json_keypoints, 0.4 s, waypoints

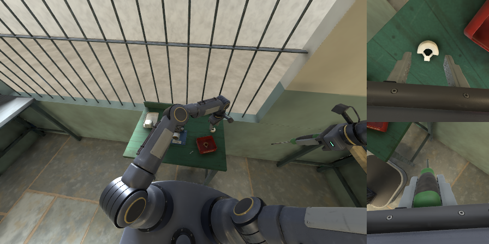R 367 -434 1093, 32 28 -90, 65 -76 0, 29. L 581 -125 833, -1 0 -100, -73 68 1, 52. Base. Head 9 52. Camera 47 9 1534, 61 10 -79, 15 -99 0
{"right": {"points": [328.5, -467.0, 1201.8, 351.5, -415.0, 1093.4, 383.0, -452.3, 1093.2]}, "left": {"points": [582.5, -125.3, 952.6, 555.2, -100.4, 832.9, 607.8, -149.7, 832.3]}, "base": [0.0, 0.0, 0.000], "head": [0.155, 0.907]}

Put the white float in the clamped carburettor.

{"right": {"points": [328.9, -467.0, 1201.9, 355.1, -418.8, 1093.4, 380.3, -448.5, 1093.2]}, "left": {"points": [579.9, -124.3, 915.0, 553.6, -97.7, 794.9, 607.0, -150.5, 795.0]}, "base": [-0.2, -0.2, 0.000]}
